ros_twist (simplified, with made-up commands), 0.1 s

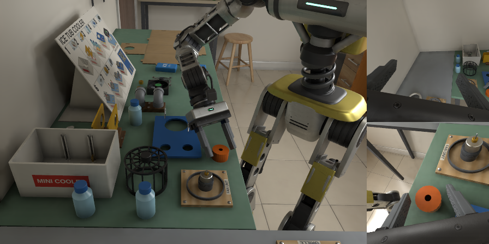R 343 -78 30, 20 69 -69, 96 -28 0, 66. L 324 273 480, 86 -41 -29, -50 -75 -43, 110. Base. Camera 882 278 518, -62 -57 -54, -69 72 4

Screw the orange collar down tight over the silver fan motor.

right_twist: {linear: {x: 0.000, y: 0.004, z: -0.002}, angular: {x: -0.08, y: -0.03, z: 0.00}}
right_gripper: {position: 0.039}
left_twist: {linear: {x: 0.000, y: 0.000, z: 0.000}, angular: {x: 0.00, y: 0.00, z: 0.00}}
left_gripper: {position: 0.110}
cmd_vel: {linear: {x: 0.000, y: 0.000}, angular: {z: 0.00}}
